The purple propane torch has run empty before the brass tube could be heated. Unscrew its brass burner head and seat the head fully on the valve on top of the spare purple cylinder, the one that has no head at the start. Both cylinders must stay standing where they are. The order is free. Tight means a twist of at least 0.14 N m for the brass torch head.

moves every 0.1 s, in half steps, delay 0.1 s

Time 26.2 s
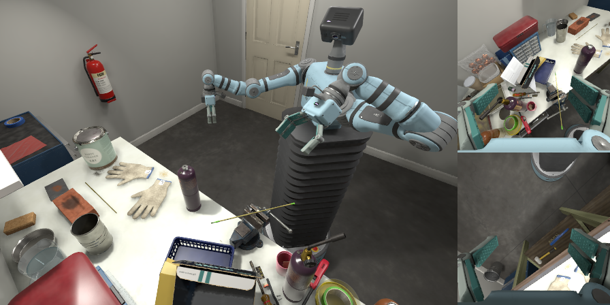C540 R468671533500600500508500400120e525632537 L537601378433565466475523594120e623589370

hold
L487486495506502506500
L463464489520506516500
L444442478529508525500
L432426470535510533500
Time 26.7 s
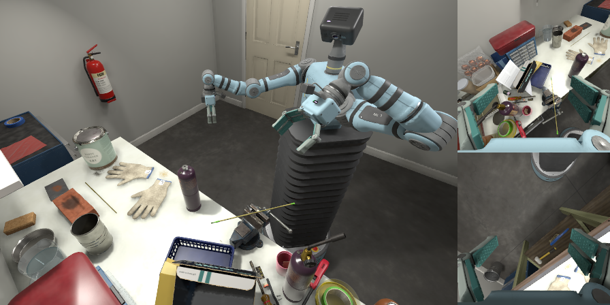C540 R468671533500600500508500400120e525632537 L532596376428564473476513596120e622589370

L427416466536512542500
L427412466536512549483
L432410463536510553500
L437408461537508558464
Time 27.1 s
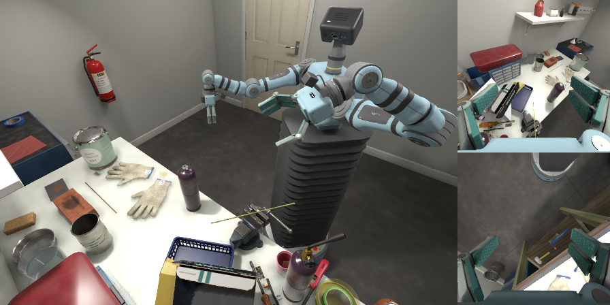C540 R468671533500600500508500400120e525632537 L518580369411545495485481597117e620586370

L445400457536506561500
L458394456535502563471
L473384457537496564500
L489382460537492564469
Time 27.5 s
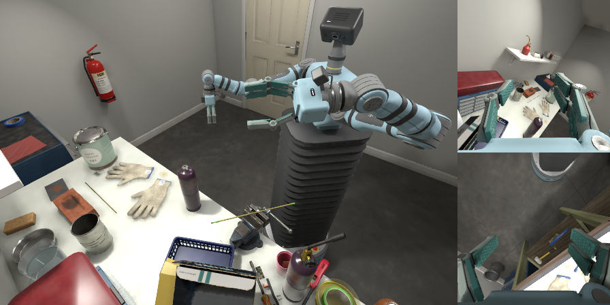C540 R468671533500600500508500400120e525632537 L507559361400506505502454589068e616587369

L504382463536488561500
L515384465536484559500
L514410473531486545500
L508456488515492524500
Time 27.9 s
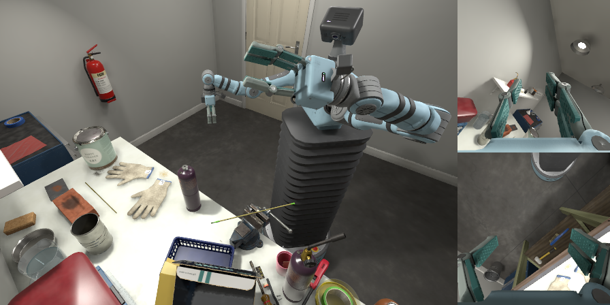C540 R468671533500600500508500400120e525632537 L508536354406466493517436575045e615583371

hold
hold
L499500497502500501479
L510478489512492513500
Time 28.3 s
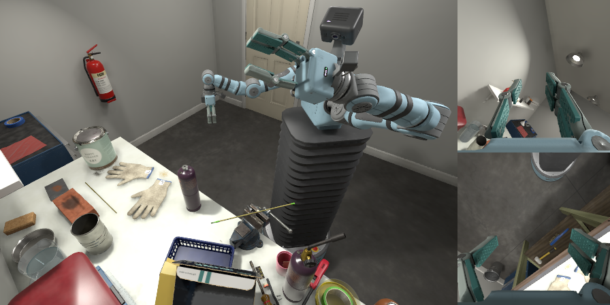C540 R468671533500600500508500400120e525632537 L509533353409461490520434573045e614582371

Re500500500 L530448475532480530464e506476513
L549444462548468538500e510474514
L560460445556458534491
L568502439558454527500
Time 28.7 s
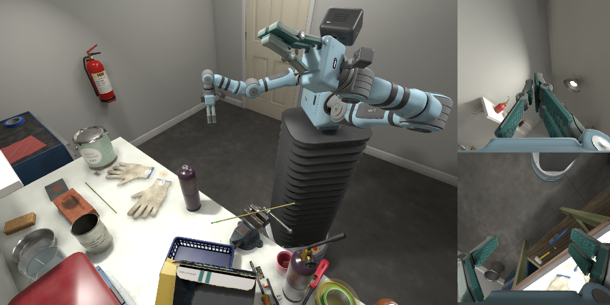C540 R468671533500600500508500400120e525632537 L515524346421450465523422559000e616577374

L575530437559452519500
L579554439557454512500
L583566444555454507500
L584572455552456502500
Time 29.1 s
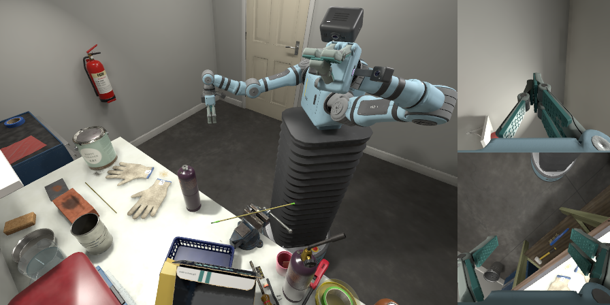C540 R468671533500600500508500400120e525632537 L531531334445463425520407531000e618574376

L589572465551456499500
L593568476549458498500
L599562484547458500500
L596554492542460500500
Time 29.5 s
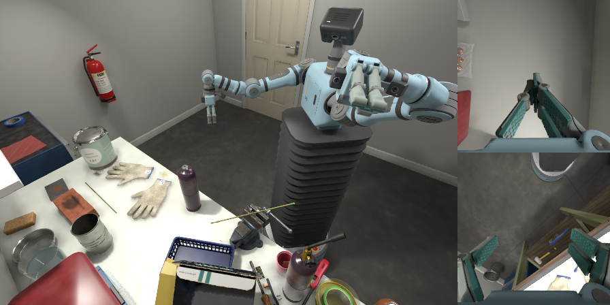C540 R468671533500600500508500400120e525632537 L549546327469493405515401503000e622573378

L584538498536466500500
L555522500526478499500
L527510501
hold
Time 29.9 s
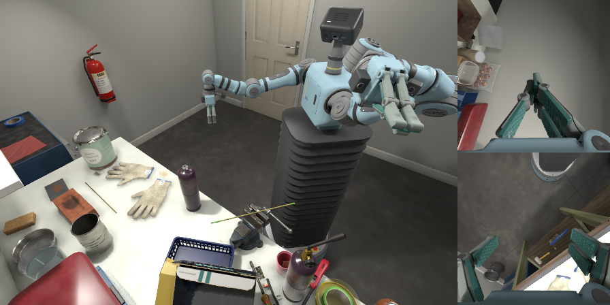C540 R468671533500600500508500400120e525632537 L563553327487514402515402484000e625571381

hold
hold
R500502500 L500500500
R502508501e500508500 L502506501e500506500
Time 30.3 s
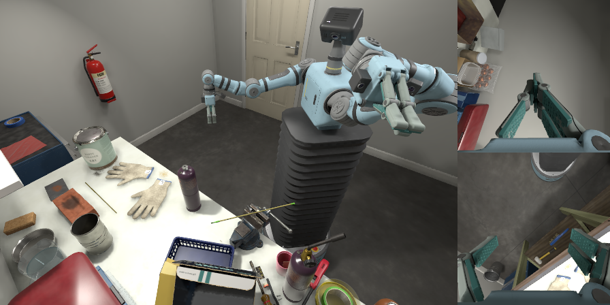C540 R468671533500600500508500400120e525632537 L564553327488515402515403484000e625570381

R502518501e500518500 L502516501e500516500
R502528501e500530500 L500528500e499528502
R500536500e500538500 L500536500e499536502
R500542500e500542500 L499544502e500544500
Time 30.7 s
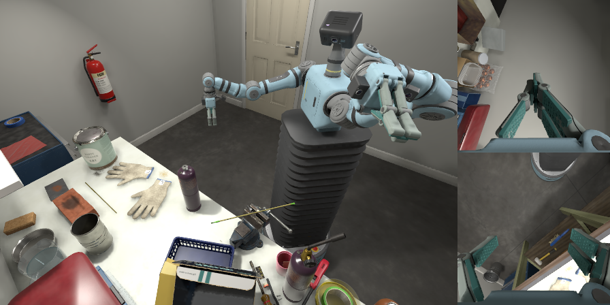C540 R469676533500600500508500400120e525636537 L564558327488514402515403484000e625573381

R500550500e500546500 L499552502e498552493
R500550500e500546500 L500550500e498552493
R500544500e500544500 L501542498e498544499
R500540500e500542500 L500540500e499540502
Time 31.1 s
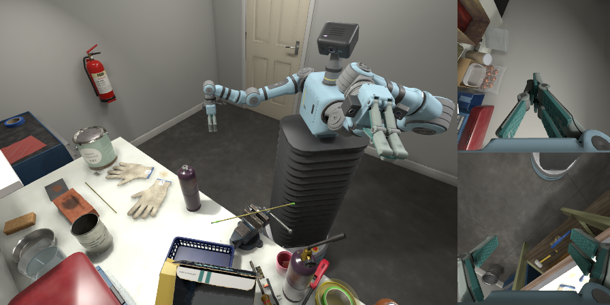C540 R468686533500600500508500400120e526645537 L564568327488514402515403484000e625584380

R499540502e500542500 L502540501e499540502
R499542502e500544500 L501542503e500544500
R500540500e500542500 L500540500e499540502
R500542500e500544500 L500542500e500542500
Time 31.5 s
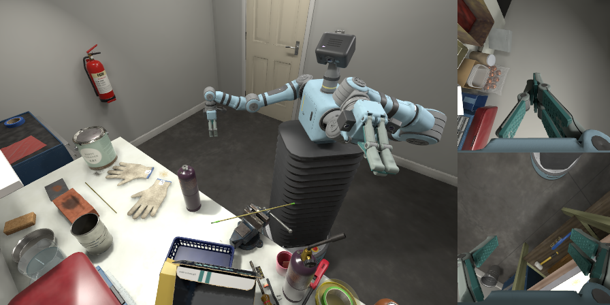C540 R468695533500600500508500400120e526654537 L564577327488514402515403484000e625592380

R500540500e500542500 L502540501e499542502
R502544501e500546500 L502544501e500544500
R502542501e500544500 L500542500e499542502
R502546501e500546500 L500546500e498544499
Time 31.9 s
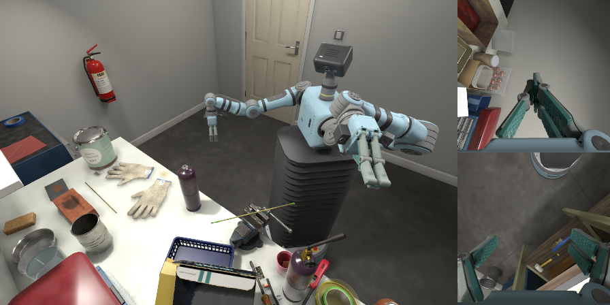C540 R468704533500600500508500400120e526663537 L564586327488514402515403484000e625601380

R500542500e500542500 L500542500e499542502
R500544500e500544500 L500542500e500544500
R500542500e500542500 L502540501e499540502
R500542500e500542500 L501542503e500542500
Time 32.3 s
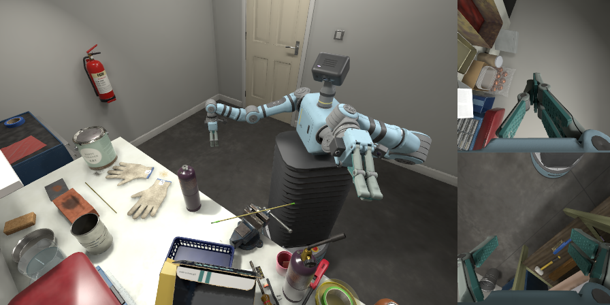C540 R468713533500600500508500400120e526672537 L564595327488514402515403484000e625610380

R500540500e500540500 L501542503e500542500
R500542500e500542500 L500542500e498542499
R500542500e500542500 L500542500e500542500
R500542500e500542500 L500542500e500542500
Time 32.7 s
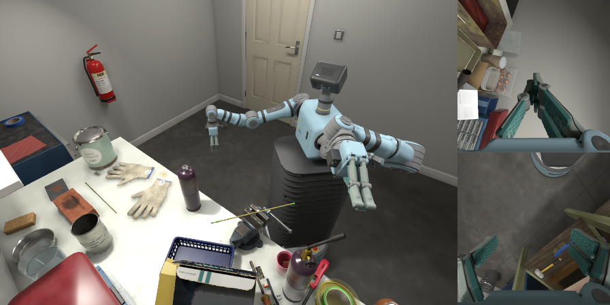C540 R468722533500600500508500400120e526681537 L564604327488514402515403484000e625619380

R500542500e500542500 L500542500e500542500
R500540500e500542500 L500540500e499540502
R500542500e500544500 L500542500e499542502
R499540502e500542500 L502540501e501540503
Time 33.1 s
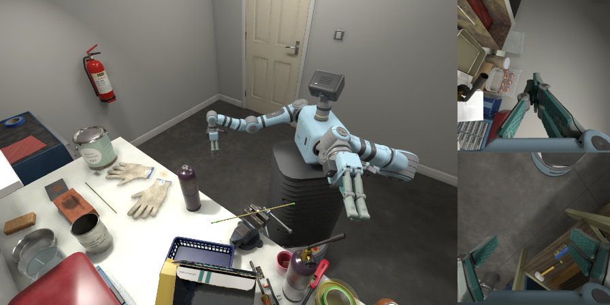C540 R468730533500600500508500400120e526690537 L563612327488514402515403484000e625628380

R501538503e500542500 L502538501e501538504
R502528501e498536499 L502528501e501528509
R500520500e498524499 L499520502e500518506
R500512500 L499510502
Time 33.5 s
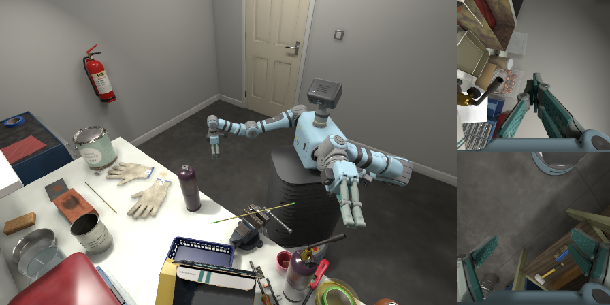C540 R469737533500600500508500400120e525698537 L564619327489515402515403484000e625636381

hold
hold
hold
L500508500
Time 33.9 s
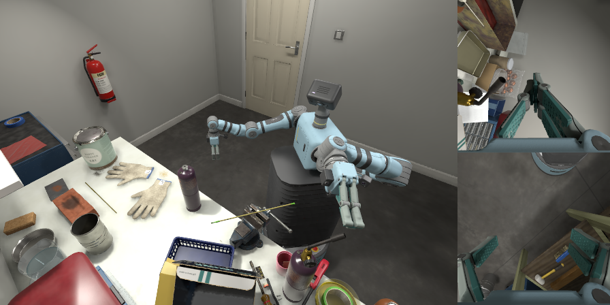C540 R468738533500600500508500400120e525699537 L564620327488514402515403484000e625637381

L500532500
L500556500500498500500
L501554498
L499536497
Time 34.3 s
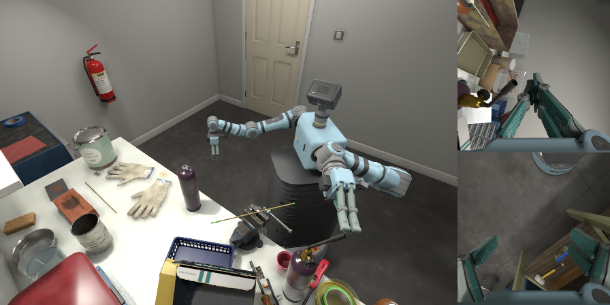C540 R468738533500600500508500400120e525699537 L564627327489514402515402484000e624643376

R500500500 L498518499
L497510501
L496510499503500499500
L495512496
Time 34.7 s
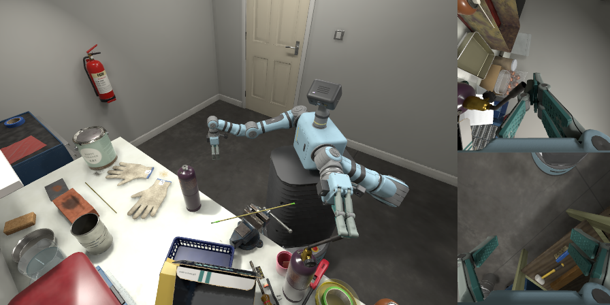C540 R469738533500600500508500400120e525699537 L563630327489513402516402485000e622650372

hold
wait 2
L493514495504502499500
L490518492504504499500
L489520494504502499500
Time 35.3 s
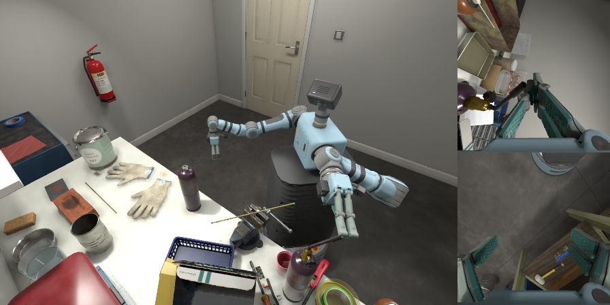C540 R469738533500600500508500400120e525699537 L563630327489514402516402485000e622650372

L489522494505498498500
L488522498505490498500
L489522502505484498500
L487522506505480498500
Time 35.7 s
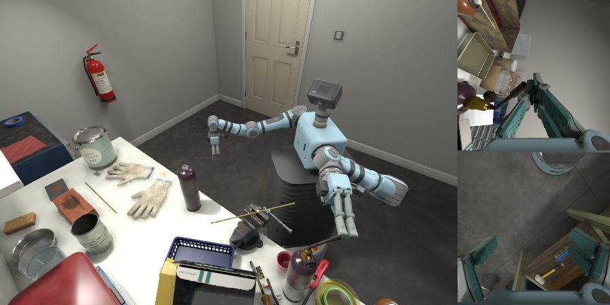C540 R469738534500600500508500400120e525700537 L563630327492513401517402485000e621648373

L488522509507476498500
L487522508507474498500
L486522510507474498500
L485522505505480498500
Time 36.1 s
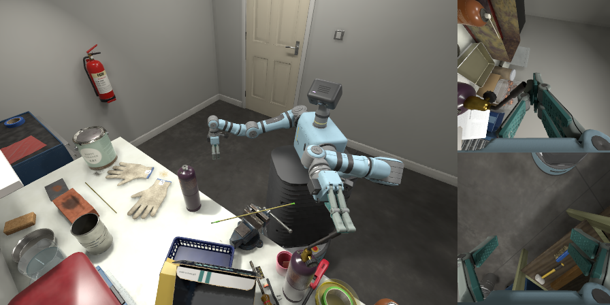C540 R469738534500600500508500400120e525700537 L563631330509514401519402488000e616634381

L487522500505488498500
hold
L490522492506500500500
hold
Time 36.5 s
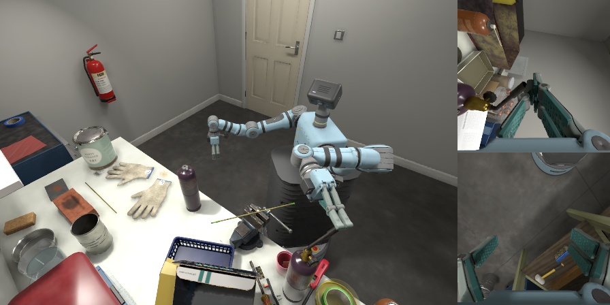C540 R469738534500600500508500400120e525700537 L563631332520513403519402491000e610628386

hold
L490524492507496498500
L489524496507490498500
L487522502504480499500
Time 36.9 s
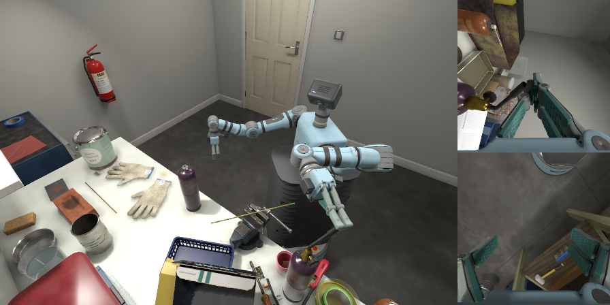C540 R469738534500600500508500400120e525700537 L563631333522514403520402491000e609627386

L485520507503476499500
L480518514498492499500
L476516519494516498500
L471516524491528497500
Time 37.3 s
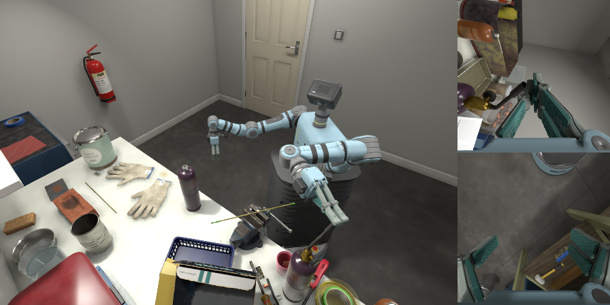C540 R469738534500600500508500400120e525700537 L561630336534511406521402496000e601622391

L464516523487530493500
L454516522487530489500
L447516519488530485500
L438516512489530483500
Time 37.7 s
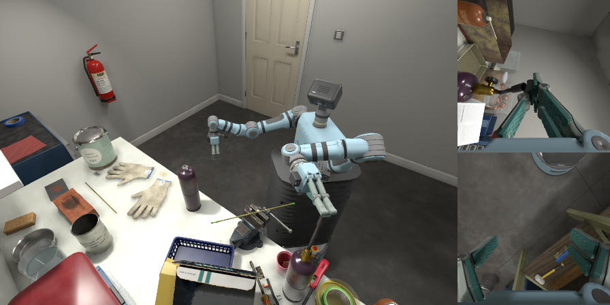C540 R469738534500600500508500400120e525699537 L555630343515499401516401504000e605621393

L435516503492532480500
L433516491495532477500
L436516482500530477500
L440516472504528478500
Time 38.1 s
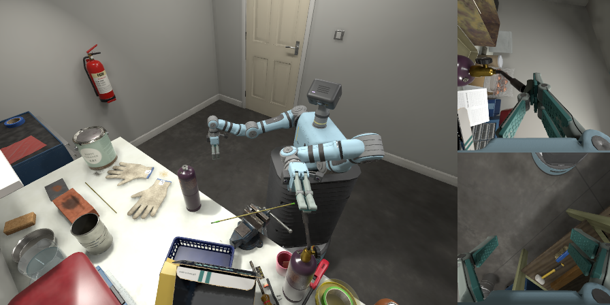C540 R469738534500600500508500400120e525699537 L543630346494489401505401511000e604622392

L442516465505526479500
L448516456508522477500
L455518448511516481500
L463518442514512484500
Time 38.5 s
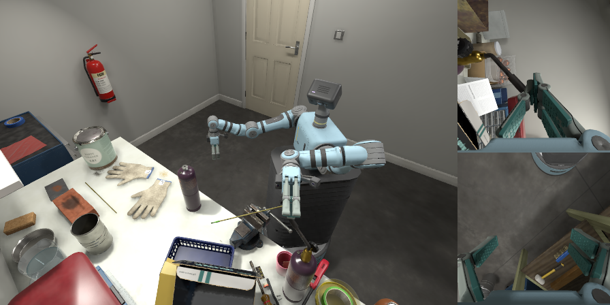C540 R469738534500600500508500400120e525700537 L532630340477492403492401510000e604625388

L471518439516508484500
L482518436517502487500
L492518433518500491500
L502518433519498494500
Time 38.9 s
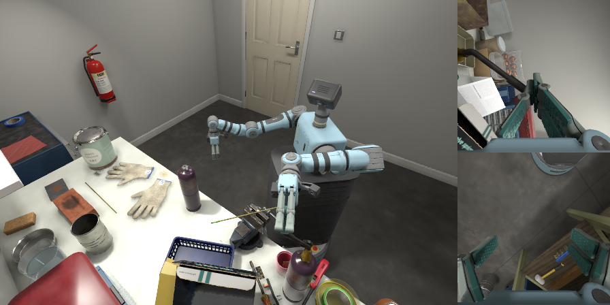C540 R469738534500600500508500400120e525700537 L527630329473503404482402502000e602627386

L512518434518494496500
L524518438518492498500
L533516444518490502500
L541516451517490506500
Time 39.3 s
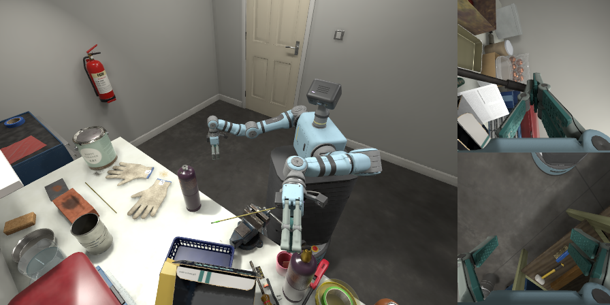C540 R468738534500600500508500400120e525700537 L529630318477514404480403490000e601629384

L547516457516488508500
L554516468516488508500
L557516478514488509500
L559516489511488512500
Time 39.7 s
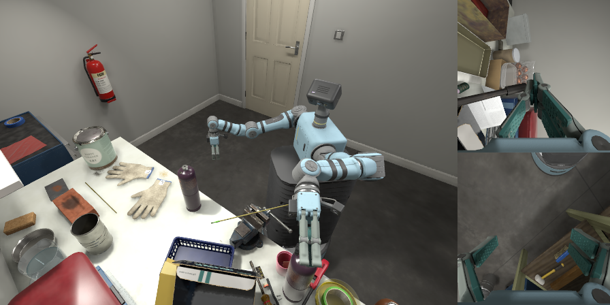C540 R468738534500600500508500400120e525699537 L539630310483523404486403480000e604632382

L558516497510486514500
L556516509508486513500
L551516518505488515500
L546516525502488513500
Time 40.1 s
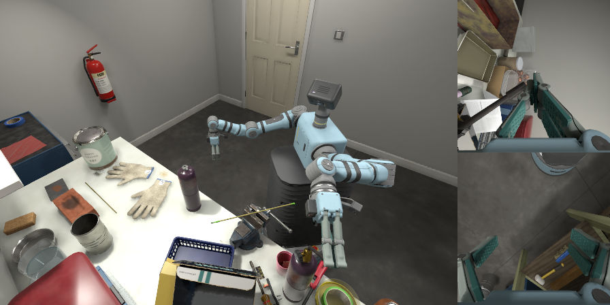C540 R469738534500600500508500400120e525699537 L551630310489525404498403475000e612636378

L541516534502488513500
L533516539498490512500
L525516545496492511500
L514516550494492511500
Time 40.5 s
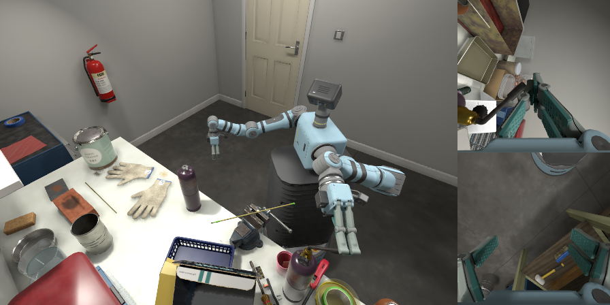C540 R469738534500600500508500400120e525699537 L561630317493521402509403478000e619643375

L505516551493494508500
L497516552490496505500
L486516550489500502500
L475514546489502500500
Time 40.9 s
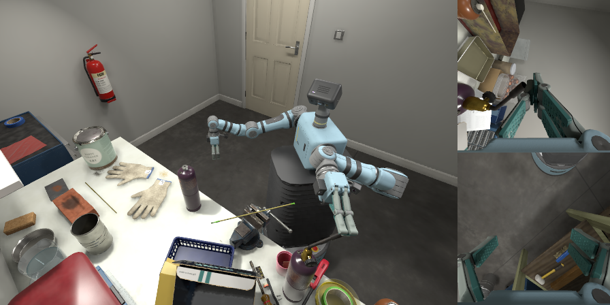C540 R469738534500600500508500400120e525699537 L563630329496511401517402488000e621644375

L467514546488504498500
L456514540487506495500
L451514531488508492500
L450516521491510490500
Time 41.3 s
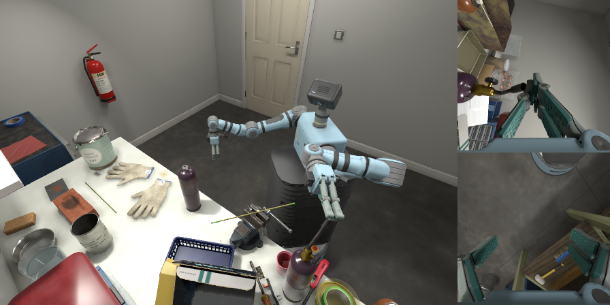C540 R469738534500600500508500400120e525700537 L558630340495499400517401500000e619635380

L455516514493510489500
L462516506497510490500
L470514500499510491500
L480514495
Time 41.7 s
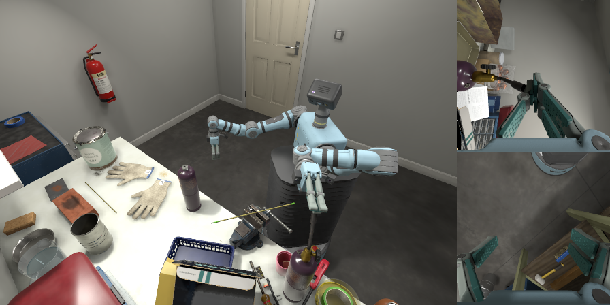C540 R469738534500600500508500400120e525700537 L550630345490491401511401507000e614629385

hold
hold
hold
L487514493502506494500
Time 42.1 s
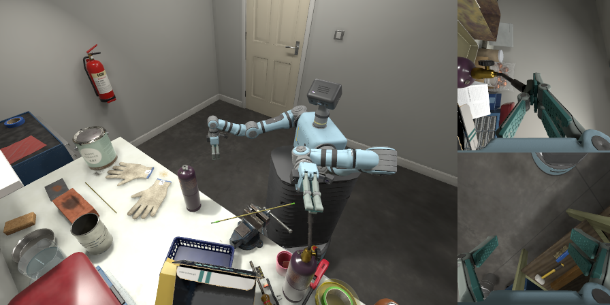C540 R469738534500600500508500400120e525699537 L549630345487491401510401508000e613629385

L480514495501510492500
L468514493500512489500
L458514492498514487500
L446514485500514483500
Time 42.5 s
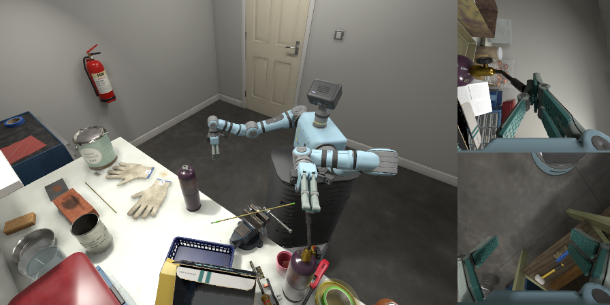C540 R469738534500600500508500400120e525699537 L546630345482490402507401509000e613630384

L438516476501512479500
L440516466505510480500
L443516457507510479500
L452516449509508480500
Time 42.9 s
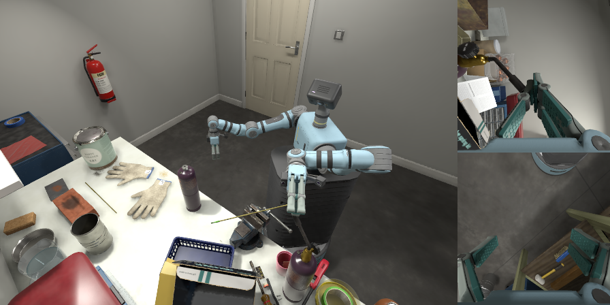C540 R469738534500600500508500400120e525700537 L536630342474491404496401511000e608628385

L460518444513506481500
L471518437515504486500
L479516433517502487500
L490518431519498490500
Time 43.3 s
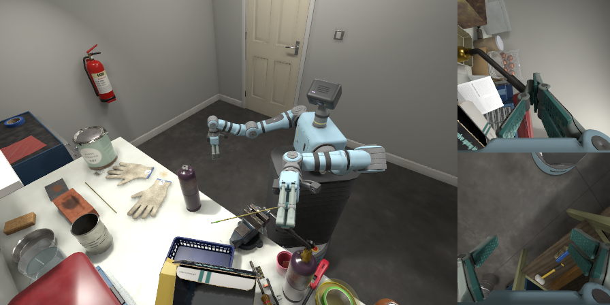C540 R469738534500600500508500400120e525700537 L528630333471500404484401505000e604628385

L501518430517496493500
L514518435518494496500
L525516435520494498500
L536516441518492502500
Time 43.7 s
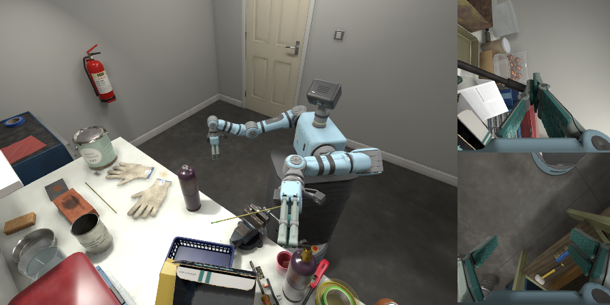C540 R468738534500600500508500400120e525700537 L528630320474512404480402494000e602629384

L544516448517490506500
L551516458516490508500
L556516467516490510500
L559516478515490512500
